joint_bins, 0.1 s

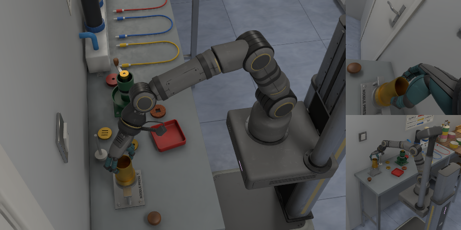R joints -11 19 1 87 21 42 -36, 554 158 158, -1 -1 -100, 81 59 -1, 44, tips 12 10 104, 18 66 105, 3 66 105. Torso joints 465. Base. Camera 495 753 1118, -9 -61 -79, -99 16 -1

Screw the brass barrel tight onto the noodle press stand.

102 130 108 127 94 133 195 91 129 130 128 128 127 128 128 127 128 128 128 128 128
